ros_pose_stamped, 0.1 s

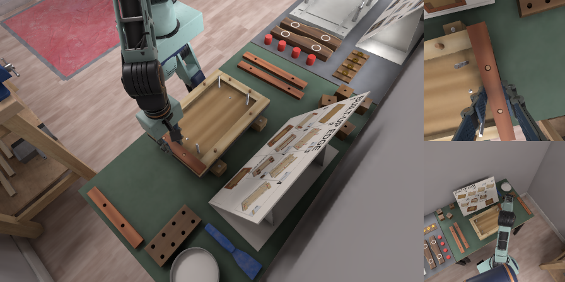R 404 -313 95, 0 0 -100, 0 -100 0, 31. Base. Camera 734 -465 706, -35 34 -87, 75 66 -5
pose: {position: {x: 0.4043, y: -0.3132, z: 0.0952}, orientation: {x: -1.000, y: -0.002, z: 0.000, w: 0.002}}
gripper: {position: 0.0308}
base: {forward: 0.0000, left: 0.0000, turn_left: 0.000}

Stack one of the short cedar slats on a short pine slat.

gripper: {position: 0.0440}
base: {forward: 0.0000, left: 0.0001, turn_left: 0.000}
